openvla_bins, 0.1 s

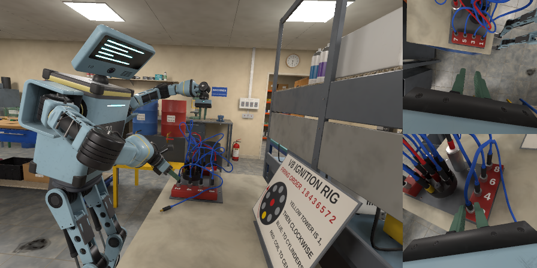R -120 206 945, 60 66 44, 46 16 -87, 21. L 6 -112 1336, -8 99 -10, -99 -7 14, 21. Base. Camera 455, 5 -99 -16

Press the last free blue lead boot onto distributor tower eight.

123 123 120 126 127 133 49 128 128 128 128 128 128 49 128 128 128
